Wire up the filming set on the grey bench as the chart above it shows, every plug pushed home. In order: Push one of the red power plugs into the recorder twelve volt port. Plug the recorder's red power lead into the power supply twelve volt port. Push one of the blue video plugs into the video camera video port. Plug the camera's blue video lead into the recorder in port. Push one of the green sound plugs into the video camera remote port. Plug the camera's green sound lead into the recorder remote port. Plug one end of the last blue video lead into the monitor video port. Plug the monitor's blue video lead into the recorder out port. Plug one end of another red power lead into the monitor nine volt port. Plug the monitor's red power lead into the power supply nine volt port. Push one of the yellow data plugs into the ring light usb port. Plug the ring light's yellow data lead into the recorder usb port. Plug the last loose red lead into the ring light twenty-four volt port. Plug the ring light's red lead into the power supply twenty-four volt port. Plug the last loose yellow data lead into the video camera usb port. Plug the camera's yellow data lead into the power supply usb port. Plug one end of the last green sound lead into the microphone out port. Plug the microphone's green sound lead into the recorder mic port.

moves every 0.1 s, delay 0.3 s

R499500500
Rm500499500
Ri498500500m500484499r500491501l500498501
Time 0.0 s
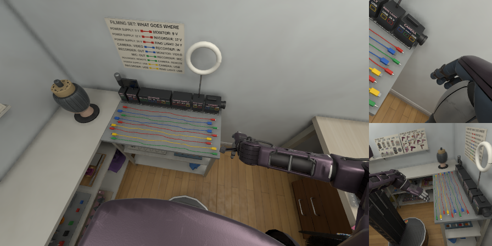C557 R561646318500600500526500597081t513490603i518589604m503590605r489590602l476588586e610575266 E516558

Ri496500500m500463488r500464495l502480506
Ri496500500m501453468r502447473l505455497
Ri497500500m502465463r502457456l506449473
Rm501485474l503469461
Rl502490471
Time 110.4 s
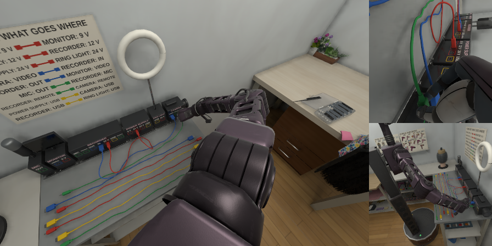C552 R500656385464577553415497447002t512529605i514549606m506537555r491535549l482534544e558577334 E441552

R499499498
hold
hold
hold
hold
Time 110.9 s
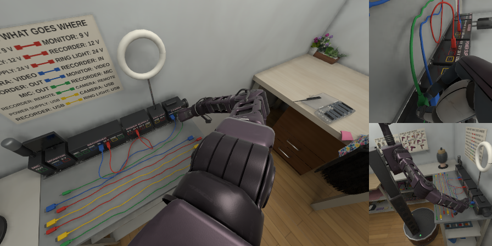C552 R499656385464577553415497447002t512529605i514549606m505537556r491535549l482534545e558577334 E441552

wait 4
R498499502499498500500
R496498505498497501500
R496498505498498501500
R497499504
R497499503
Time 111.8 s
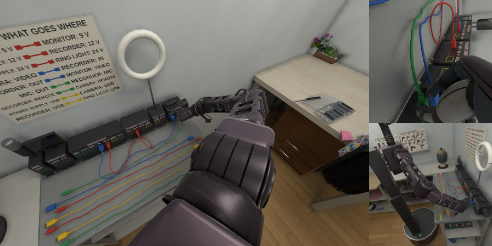C552 R499656386463577552416497445002t512529605i514549606m505537556r491535549l482534545e557577334 E441552

R497499503
hold
Rt500507498i501491497
Rt499509497i501490496
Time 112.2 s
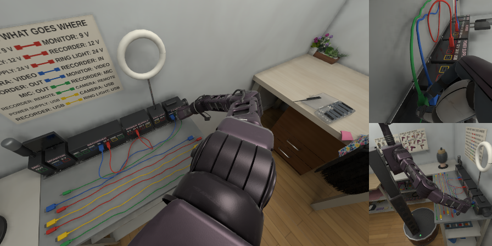C552 R498656388462578550417495445002t513529605i514549606m505537556r491535549l482534545e555579334 E441552

Rt499510497i501488496m500500499r500500499l500500499
R499499500t500511497i502488496m500500498
Rt500512496i502487495r500501498l500501498
R499499501t502520492i504479490r500500499l500501499
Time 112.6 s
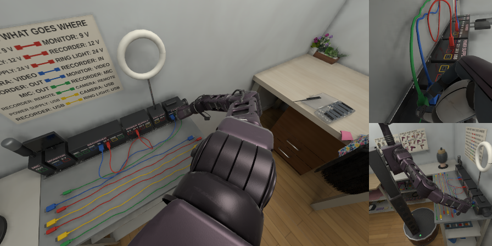C552 R497656388462578550417495445001t513529605i513549606m505537556r491535549l482534545e554579335 E441552

R498500502t503529486i506471484
R498500502t503530486i506471484m500501499
R497499503r500501499
R497499504
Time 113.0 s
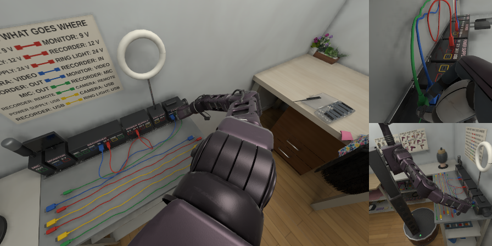C552 R498656389462578550417495445001t513529605i513548606m505537554r492536548l482535543e554579335 E441552

R497499504
R497500503
R497499504
R497499504
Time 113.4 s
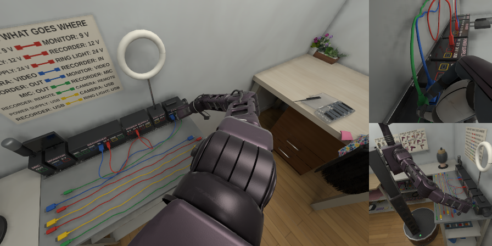C552 R497656390462578550417495445001t513530605i514548606m505538554r492536547l482535543e553580335 E441552

R497499505
hold
R496499506
R496499506
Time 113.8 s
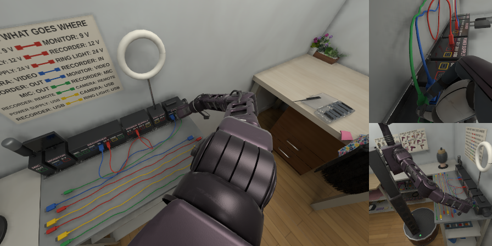C552 R497656390462578550417495444001t513530605i514548606m505538553r492536547l482535543e552581336 E441552

R496499507
R495500507
R495500508
R495500508t499529485m500500499l500500499
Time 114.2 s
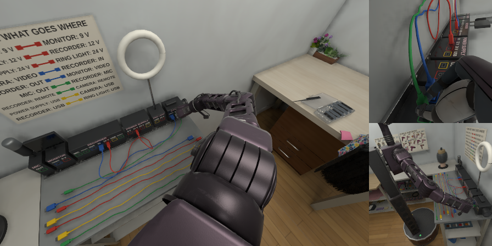C552 R496656391462578550417495444000t514530605i514548606m505538553r492536547l482535543e551581336 E441552

hold
hold
R498499501t499528486i506470483
R499499497t499522491i504476489
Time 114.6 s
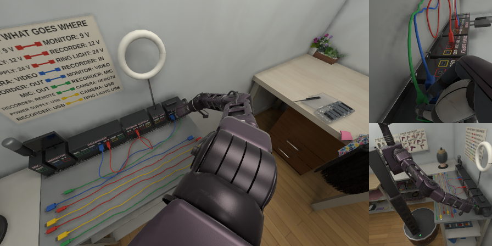C552 R496656392462578550417495444000t515530605i514548606m505538553r492536547l482535543e549582336 E441552

R499500497t499508497i501491497
Rt501499500i500501500
Rt501497500i500503500
R499499499t501496500i500505500
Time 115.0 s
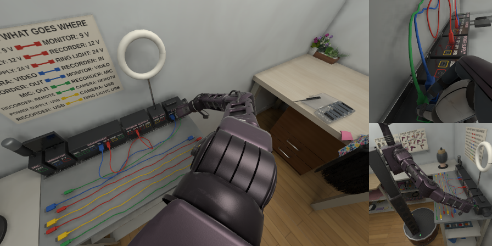C552 R496656391462578550417495445000t514530605i513548606m505538553r492536547l481535542e551581336 E441552

Rt500496499i500505499m500499504r500498502l501498502
Rt499498500i500503500m500499503r500499503l501498505
Ri499500500m500499506r500498505l500499503
R500498498m500500503r500499503l500500502
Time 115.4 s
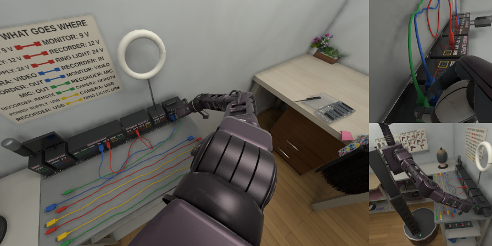C552 R496656391462578551417495445007t514526605i513552606m505538553r492536547l481535542e551581335 E441552

R501494496t499501500l500500503
R503488494m500500502r500500502
R507481488
R508476481t500497500i500502500l500500501
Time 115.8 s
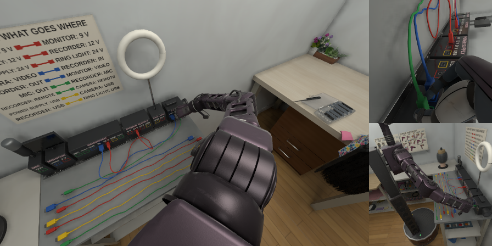C552 R496655390462578550417495445008t514524605i513554606m505537558r492534552l482533546e552581335 E441552

R502479475m500500502r500500502l501500501
R495483471t500498500
R490487468m500500502
R484489462e508482499
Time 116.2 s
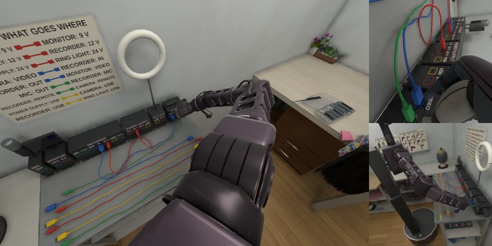C552 R499647385462577551417496445009t513524605i513554606m506537560r492534554l482533549e559570336 E441552

R479489457e512491494
R478488456e514498491
R478488458e511502492
R481490465e506503495
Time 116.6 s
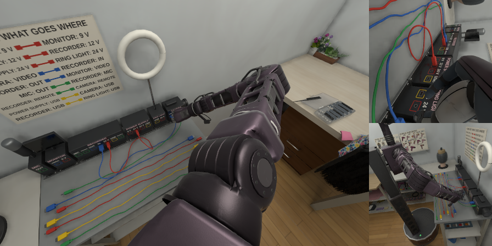C552 R494643371462578551417496445011t513523605i513556606m506537562r492534555l482533550e563559336 E441552

R485493473e504502497
R491496485e503503497
hold
hold
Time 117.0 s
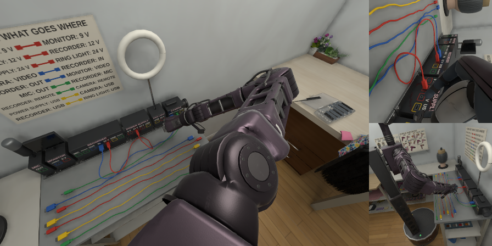C552 R486638356462577551417496445011t513523605i513556606m506537562r492534555l482533550e568559333 E441552

hold
hold
hold
hold
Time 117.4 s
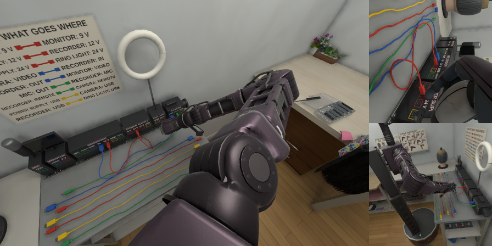C552 R484637352462577551417495445011t513523605i513556606m506537562r492534555l482533550e569560333 E441552

hold
R499501499
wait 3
B500500501
B502503507
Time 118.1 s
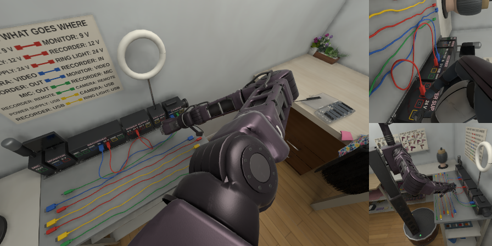C552 R484638352462577551417495445011t513523605i513556606m506537562r492534555l482533550e568561333 E441552

B505506518
B508510530
B510514542
B512519553
B514522561
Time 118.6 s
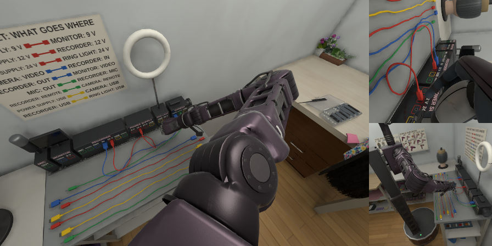C552 R484638352462577551417495445011t513523605i513556606m506537562r492534555l482533550e569561332 E440552

B516523567
B517525572
B517526575
B518527577
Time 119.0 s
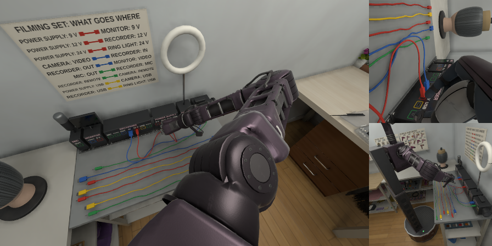C552 R484638352462577551417495445011t513523605i513556606m506537562r492534555l482533550e572561332 E441552

B518527576
B517526573
B516524569
B514521561
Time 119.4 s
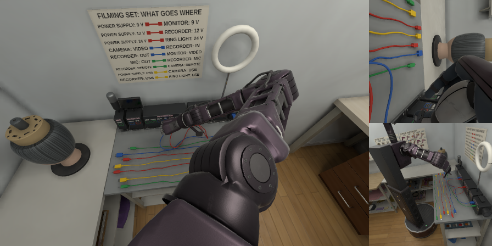C552 R484638352462578551417495445011t513523605i513556606m506537562r492534555l482533550e568560332 E441552

B512518553
B510515542
B508511532
B505507520
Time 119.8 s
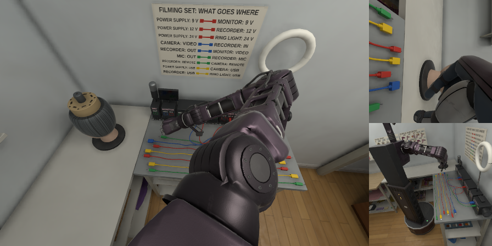C552 R485638352462578551417496445011t513523605i513556606m506537562r492534555l482533550e572560332 E441552

B502503509
hold
hold
hold
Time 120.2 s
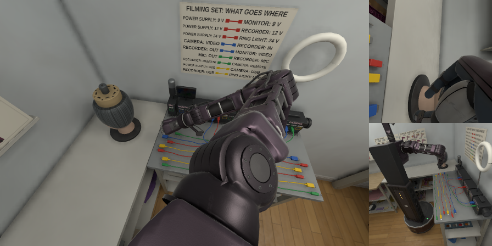C552 R485638352462578551417496445011t513523605i513556606m506537562r492534555l482533550e570560333 E441552

hold
hold
R500500500500501500500
R501500501498504500500
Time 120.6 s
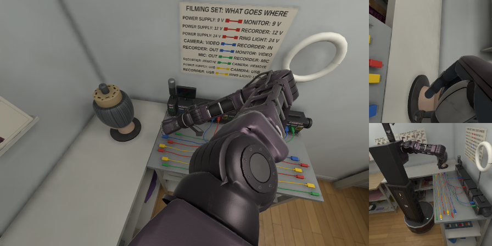C552 R484638352462577551417495445011t513523605i513556606m506537562r492534555l482533550e568561333 E441552

R504501502494510501500
R507501503490517503500
R510502505486524504500
R513502506483530506500e516518479
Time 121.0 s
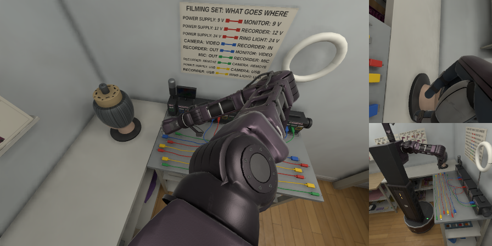C552 R485638353464579550415494448011t513523605i513556606m506537562r492534555l482533550e569561332 E441552

R515503506480536509500e517521475
R516503507477541512500e518526469
R516504506475544516500e516530465
R517504504474547519500e513533461
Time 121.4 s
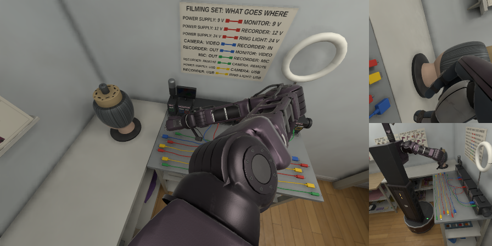C552 R490639355476587543403480486011t513523605i513556606m506537562r492534555l482533550e574567326 E441552

R517504503474548522500e509533459
R518504502475548524500e505533458
R517504501477547525500e501531459
R517504500480545526500e497529461
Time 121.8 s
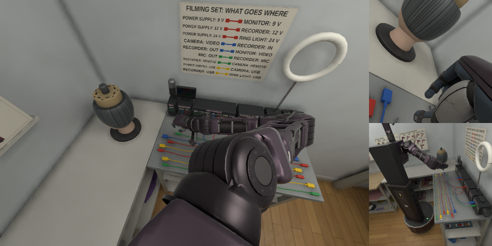C552 R497641357476594523424467556011t513523605i513556606m506537562r492534555l482533550e581578312 E441552

R516505499483541524500e494526464
R514505498486536522500e492522469
R512504497489530518500e492518474
R509504497492523514500e493513480
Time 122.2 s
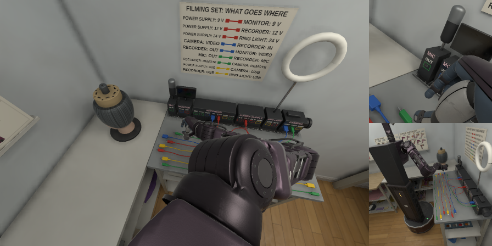C552 R504642358457589515481475595011t513523605i513556606m506537562r492534555l482533550e583591295 E441552

R506503498495515509500e495509487
R502501499498508505500e497504494
hold
hold
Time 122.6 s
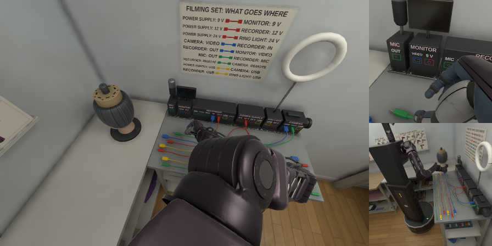C552 R509644357442578523532496595011t513523605i513556606m506537562r492534555l482533550e580599284 E441552

hold
R492510506500498499500
R485521513500497499500
R478531520500496500500
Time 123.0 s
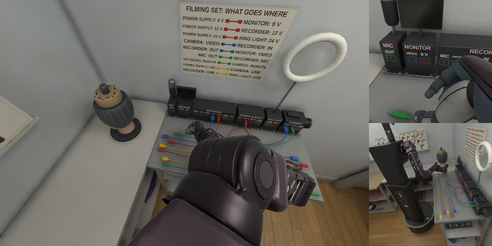C552 R510644357440576525536498593011t513523605i513556606m506537562r492534555l482533550e579600282 E441552

R475537523500495500500
R480536518500496500500
R488531511
R495524504500499500500e486509504
